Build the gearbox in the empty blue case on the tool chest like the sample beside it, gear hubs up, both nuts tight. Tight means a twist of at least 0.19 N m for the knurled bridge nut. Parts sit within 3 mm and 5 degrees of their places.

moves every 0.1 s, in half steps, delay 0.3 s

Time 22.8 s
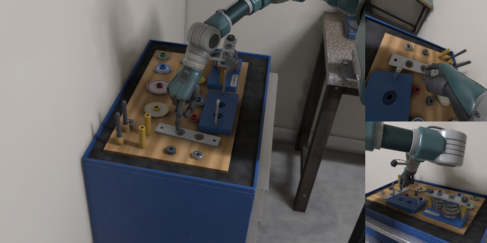C539 R511697506509599511438514423000t532578595i528610621m506540564r490538559l478538555e577626576

hold
hold
Rt500498502
Rt499485515i498499501m500498512
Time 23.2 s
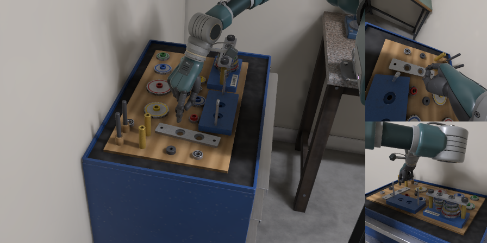C539 R511690505509599511438514423000t532578595i529610621m506540564r490538559l478538555e577624576

Rt493453531i497498502m499510540r500500502l501500501
Rt488426528i496496502m500541557r500501504l501500502
Rt487432516i497496502m500565547r500502506
Rt488450500m501557523l500501504
Rt492474496i499499501m502530503l500501503
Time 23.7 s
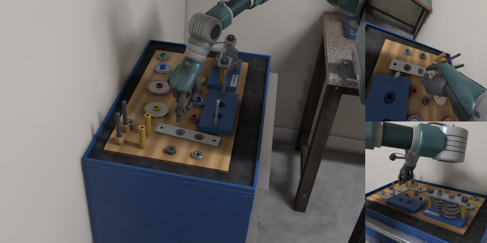C539 R511690505509599511438514423000t532571603i528610622m506538570r490538559l478538555e577624576

Rm501511500
Rr500500501
R502500496t500506501i500493501m500496500
R503500490500502502500t500512501i500488501m500489500
